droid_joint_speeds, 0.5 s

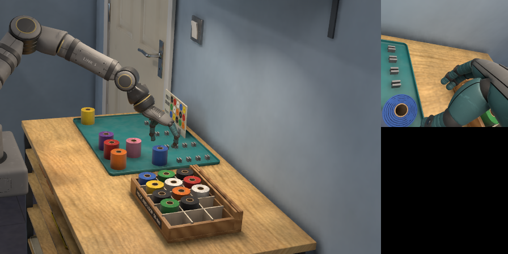R joints -55 57 -67 99 52 29 25, 589 1 97, 13 12 -98, 68 -74 0, 58, tips 13 4 105, 17 74 106, 4 74 106. Torso joints 572. Base. Camera -61 -1634 803, 38 85 -35, 92 -39 7

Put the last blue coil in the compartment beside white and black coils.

[-0.06, 0.12, 0.02, -0.07, 0.00, 0.02, 0.19, 0.28, 0.000, 0.000, 0.000, 0.000, 0.000, 0.000, 0.000, 0.000, 0.000, 0.000, 0.000, 0.000, 0.000]
